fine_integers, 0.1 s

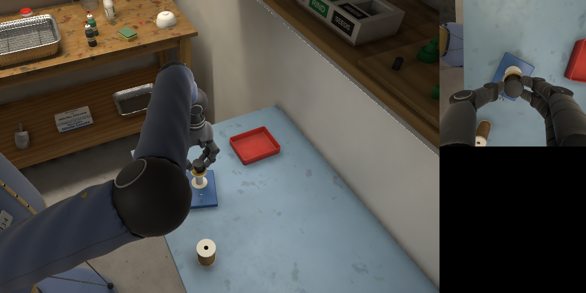R 689 131 132, 0 1 -100, 94 33 1, 29, tips 0 -26 176, 15 24 178, -15 26 178. Base. Camera 612 -594 1017, 14 66 -74, 98 -20 1
68931,13096,13194,-18193,-25600,-115,2881,0,-2619,17619,1517,2432,17784,-1517,2592,17782,0,0,0

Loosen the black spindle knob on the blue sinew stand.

68995,13082,13219,-18025,-25710,-116,1381,0,-799,16958,1517,1113,17371,-1517,1151,17335,-18,1,1
